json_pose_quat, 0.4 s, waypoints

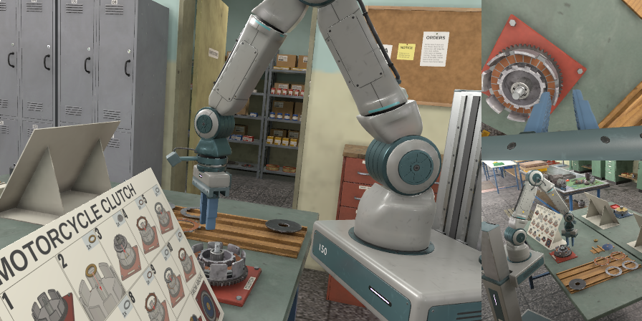R 393 -204 113, 0 -1 -100, 14 -99 1, 28. Base. Camera 604 668 415, -30 -94 -17, -95 29 8
{"arm": {"position": [0.393, -0.204, 0.113], "rotation": [0.004, 0.997, 0.071, 0.001], "gripper": 0.028}, "base": [0.000, 0.000, 0.000]}

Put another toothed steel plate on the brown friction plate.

{"arm": {"position": [0.372, -0.285, 0.114], "rotation": [0.003, 0.984, -0.176, 0.001]}}
